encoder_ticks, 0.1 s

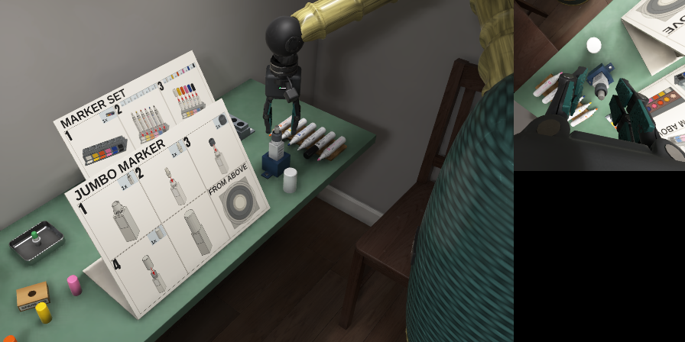R joints 145 75 24 126 -87 -73 118, 547 -436 172, 1 0 -100, 97 26 1, 48. Torso joints 690. Camera 250 576 933, 25 -71 -66, -94 -34 0
3700,2902,2318,3478,1057,1218,3385,48,690

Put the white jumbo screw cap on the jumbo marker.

3669,2898,2316,3525,1022,1245,3237,51,690
